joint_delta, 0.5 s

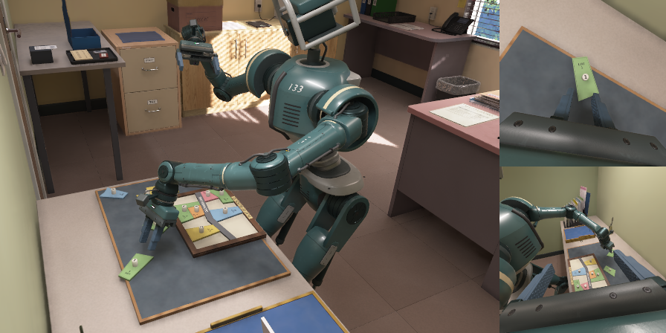R joints 10 60 38 126 -45 87 -35, 296 -256 434, 21 91 -35, 97 -17 15, 110. L joints 81 21 -102 79 -122 70 85, 590 110 76, 42 12 -90, 29 -96 0, 33. Torso joints 371. Base. Camera 787 1065 838, -41 -78 -48, -89 45 4

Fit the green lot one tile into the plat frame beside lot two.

L486490502418511427376500 B500500500
